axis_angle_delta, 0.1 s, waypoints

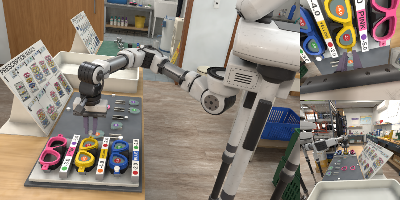R 646 254 86, 0 0 -100, 93 37 0, 17. Base. Camera 252 901 619, 25 -85 -46, -94 -33 11

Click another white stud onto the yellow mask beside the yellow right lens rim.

position: -0.2 0.1 -0.6; rotation: 0.27 0.78 -0.56 0.3; gripper: 0.8
base: 0.0 0.0 0.0
